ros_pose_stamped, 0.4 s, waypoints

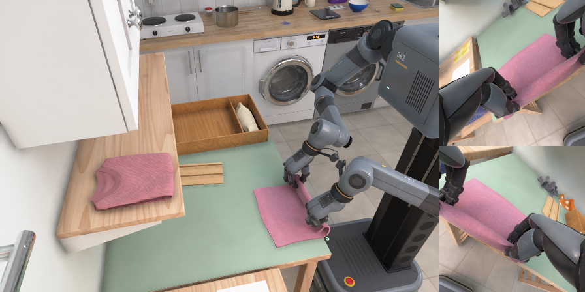R 428 -5 863, -16 3 -99, 99 1 -16, 6, tips 16 34 125, 24 56 125, 6 57 125, -14 42 56. L 423 161 864, -16 -5 -99, -99 -2 16, 6, tips 16 -31 124, 24 -54 126, 6 -54 124, -14 -43 56. Base. Camera 803 715 1699, -10 -76 -64, -98 17 -5
right_pose: {position: {x: 0.4281, y: -0.0045, z: 0.8635}, orientation: {x: -0.703, y: -0.707, z: 0.047, w: 0.067}}
right_gripper: {position: 0.0062}
right_thumb: {thumb_x: 0.0163, thumb_y: 0.0338, thumb_z: 0.1247}
right_index: {index_x: 0.0243, index_y: 0.0564, index_z: 0.1247}
right_middle: {middle_x: 0.0056, middle_y: 0.0565, middle_z: 0.1247}
right_ring: {ring_x: -0.0135, ring_y: 0.0425, ring_z: 0.0562}
left_pose: {position: {x: 0.4227, y: 0.1613, z: 0.8645}, orientation: {x: 0.714, y: -0.695, z: -0.041, w: 0.074}}
left_gripper: {position: 0.0062}
left_thumb: {thumb_x: 0.0165, thumb_y: -0.0310, thumb_z: 0.1244}
left_index: {index_x: 0.0241, index_y: -0.0539, index_z: 0.1256}
left_middle: {middle_x: 0.0056, middle_y: -0.0536, middle_z: 0.1241}
left_ring: {ring_x: -0.0135, ring_y: -0.0425, ring_z: 0.0562}
base: {forward: 0.0000, left: 0.0000, turn_left: 0.000}

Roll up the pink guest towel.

right_pose: {position: {x: 0.4407, y: -0.0042, z: 0.8633}, orientation: {x: -0.688, y: -0.689, z: 0.150, w: 0.171}}
right_gripper: {position: 0.0000}
right_thumb: {thumb_x: 0.0185, thumb_y: 0.0509, thumb_z: 0.1184}
right_index: {index_x: 0.0236, index_y: 0.0484, index_z: 0.1218}
right_middle: {middle_x: 0.0056, middle_y: 0.0488, middle_z: 0.1211}
right_ring: {ring_x: -0.0134, ring_y: 0.0421, ring_z: 0.0569}
left_pose: {position: {x: 0.4351, y: 0.1615, z: 0.8642}, orientation: {x: 0.699, y: -0.676, z: -0.150, w: 0.179}}
left_gripper: {position: 0.0000}
left_thumb: {thumb_x: 0.0186, thumb_y: -0.0480, thumb_z: 0.1192}
left_index: {index_x: 0.0233, index_y: -0.0437, index_z: 0.1218}
left_middle: {middle_x: 0.0056, middle_y: -0.0482, middle_z: 0.1218}
left_ring: {ring_x: -0.0133, ring_y: -0.0413, ring_z: 0.0578}
base: {forward: 0.0004, left: 0.0000, turn_left: 0.000}
